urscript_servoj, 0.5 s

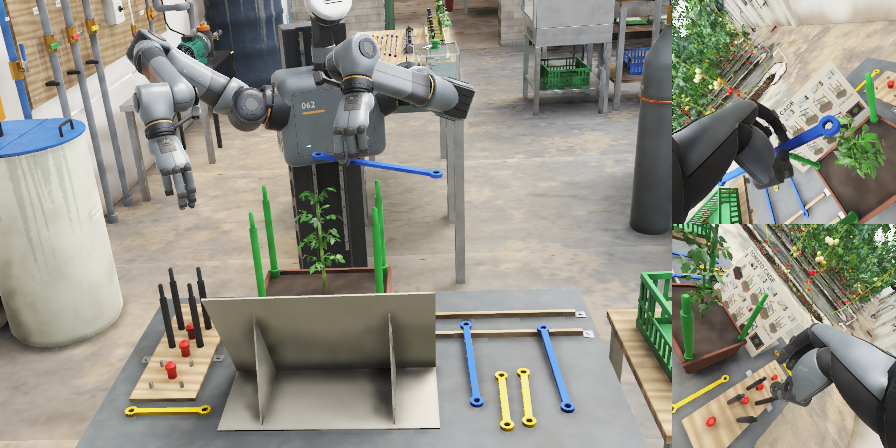R joints 31 131 -29 121 122 -43 8, 496 -410 345, -2 1 -100, 99 17 -2, 29, tips 17 24 123, 26 70 125, 6 70 124, -13 40 67. L joints 89 27 -48 82 61 -91 41, 639 -69 420, 0 5 -100, -91 41 2, 2, tips 17 -33 107, 25 -57 109, 6 -45 64, -13 -42 57. Torso joints 545. Base. Camera 2014 -355 910, -90 16 -40, 21 97 -8
servoj([0.5349, 2.2802, -0.5000, 2.1071, 2.1282, -0.7455, 0.1376]) # right
rq_move(177) # right
set_thumb([0.017, 0.024, 0.123]) # right
set_index([0.026, 0.070, 0.125]) # right
set_middle([0.006, 0.070, 0.124]) # right
set_ring([-0.013, 0.040, 0.067]) # right
servoj([1.5534, 0.4675, -0.8434, 1.4298, 1.0584, -1.5801, 0.7181]) # left
rq_move(250) # left
set_thumb([0.017, -0.033, 0.107]) # left
set_index([0.025, -0.057, 0.109]) # left
set_middle([0.006, -0.045, 0.064]) # left
set_ring([-0.013, -0.042, 0.057]) # left
set_torso([0.545])
set_base([0.000, 0.000, 0.0000])

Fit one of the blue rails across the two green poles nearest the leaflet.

servoj([0.5373, 2.2807, -0.5019, 2.1063, 2.1316, -0.7460, 0.1347]) # right
rq_move(176) # right
set_thumb([0.017, 0.023, 0.123]) # right
set_index([0.025, 0.070, 0.125]) # right
set_ring([-0.013, 0.040, 0.066]) # right
servoj([1.7830, 0.0510, -0.9908, 0.8810, 0.9651, -1.5247, 0.9397]) # left
rq_move(255) # left
set_thumb([0.019, -0.045, 0.102]) # left
set_index([0.024, -0.044, 0.102]) # left
set_middle([0.006, -0.045, 0.063]) # left
set_ring([-0.013, -0.041, 0.058]) # left
set_base([0.000, 0.000, 0.0001])
